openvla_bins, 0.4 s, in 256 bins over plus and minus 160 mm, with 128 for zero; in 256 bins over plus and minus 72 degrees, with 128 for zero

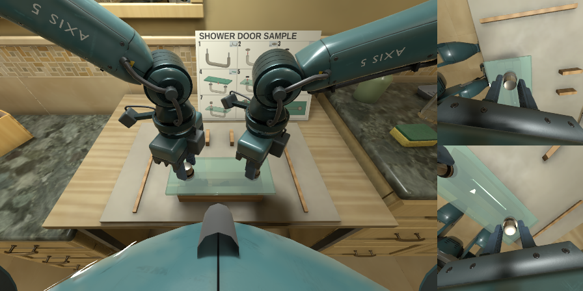R 80 48 400, 1 67 74, 54 -62 56, 33. L -72 49 401, 0 67 74, 35 -69 63, 33. Base. Head 0 48. Camera 450, 0 -67 -74

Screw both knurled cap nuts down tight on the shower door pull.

128 128 129 127 72 67 77 128 128 128 128 140 141 39 128 128 128 128 128
